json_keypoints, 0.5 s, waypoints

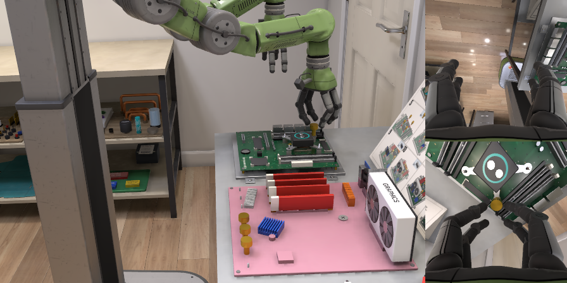R 545 108 72, 5 -1 -100, -75 66 -4, 29, tips 18 -22 146, 18 22 147, -18 22 146, -18 -22 147. L 435 356 168, 0 0 -100, 13 -99 0, 126, tips 18 74 147, 18 -74 147, -18 -74 147, -18 74 147. Base. Camera 368 -1186 588, -8 91 -41, 100 7 -4
{"right": {"points": [539.7, 109.3, 191.9, 563.5, 91.5, 73.1, 527.2, 123.7, 71.0], "thumb": [18.0, -22.3, 146.4], "index": [18.4, 22.2, 146.6], "middle": [-18.4, 22.2, 146.4], "ring": [-18.4, -22.0, 146.7]}, "left": {"points": [435.6, 356.7, 288.4, 444.8, 284.0, 168.5, 425.5, 428.8, 168.3], "thumb": [18.4, 74.0, 146.6], "index": [18.4, -74.1, 146.5], "middle": [-18.4, -74.1, 146.5], "ring": [-18.4, 74.1, 146.5]}, "base": [0.0, 0.0, 0.000]}

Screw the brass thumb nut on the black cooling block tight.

{"right": {"points": [520.3, 108.1, 191.4, 547.6, 120.2, 72.7, 503.7, 98.9, 70.5], "thumb": [18.0, -22.4, 146.4], "index": [18.4, 21.9, 146.5], "middle": [-18.4, 22.4, 146.5], "ring": [-18.4, -21.9, 146.0]}, "left": {"points": [435.6, 356.4, 288.4, 444.8, 283.9, 168.5, 425.5, 428.7, 168.4]}, "base": [0.0, 0.1, 0.000]}
